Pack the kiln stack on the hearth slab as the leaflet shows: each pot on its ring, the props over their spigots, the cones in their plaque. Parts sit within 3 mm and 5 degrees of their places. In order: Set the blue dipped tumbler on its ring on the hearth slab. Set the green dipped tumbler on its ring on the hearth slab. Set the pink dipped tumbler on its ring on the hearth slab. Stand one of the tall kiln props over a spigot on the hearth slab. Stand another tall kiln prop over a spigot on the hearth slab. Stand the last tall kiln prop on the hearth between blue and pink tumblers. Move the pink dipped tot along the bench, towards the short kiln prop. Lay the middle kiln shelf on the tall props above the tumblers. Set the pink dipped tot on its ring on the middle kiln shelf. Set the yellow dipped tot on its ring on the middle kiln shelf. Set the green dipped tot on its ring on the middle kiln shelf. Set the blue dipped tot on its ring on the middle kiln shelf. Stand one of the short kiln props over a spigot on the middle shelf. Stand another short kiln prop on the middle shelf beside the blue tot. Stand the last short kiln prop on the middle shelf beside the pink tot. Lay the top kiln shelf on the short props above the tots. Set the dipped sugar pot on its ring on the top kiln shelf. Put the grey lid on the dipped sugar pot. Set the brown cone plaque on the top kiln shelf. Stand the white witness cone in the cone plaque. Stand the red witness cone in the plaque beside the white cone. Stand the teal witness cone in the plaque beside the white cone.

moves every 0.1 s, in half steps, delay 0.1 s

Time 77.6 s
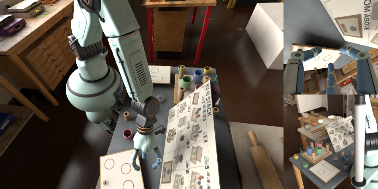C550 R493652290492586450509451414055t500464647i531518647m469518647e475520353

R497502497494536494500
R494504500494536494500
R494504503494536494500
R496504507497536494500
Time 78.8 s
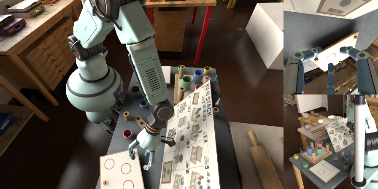C550 R489656295467585459448447433055t500464647i531518647m469518647e483527353

R500510503
hold
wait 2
Rt500504501i499500501m501499501
Rt500520502i493497503m500500504
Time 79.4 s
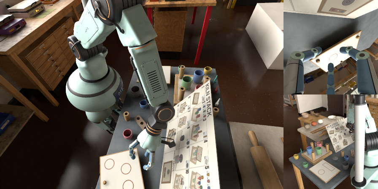C550 R489657296466585459447447433055t500464647i531518647m469518647e483527352

Rt500541499i488496508m510494507
Rt500555488i486496507m515491507
Rt500546483i487496504m515491504
Rt500527486i492497501
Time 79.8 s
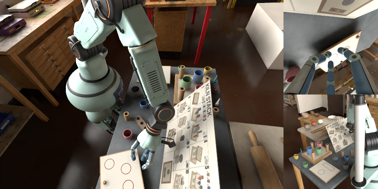C550 R489657296467585459447447433027t500513643i521515655m477513655e483527352

Rt500511493i495498500m506496499
Rt500502499i497498499m504497499
Rt500494504i490493490m511494490
Rt500484509i495494476m504498476
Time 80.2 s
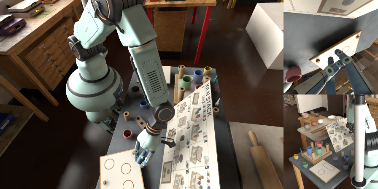C550 R489657296467585459447447433026t500530634i513512654m486508655e483527352

Rt500476511i503498461m497502460
Rt500477509i510503464m491506466
Rt500480509
Rt500488506i502503491m499503487
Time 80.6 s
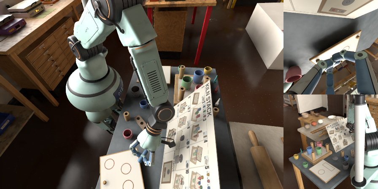C550 R489657296466585459447447433010t500508643i514507615m486507616e483527352

Rt500495502i502501496m498502495
Ri501501498
R501512499
R504532498499500499500
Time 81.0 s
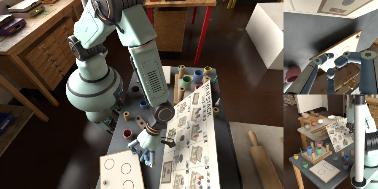C550 R489657296467585459447447434009t500500647i516509609m484509608e484528352

R506546500
R503554500
R500544500
R496528499
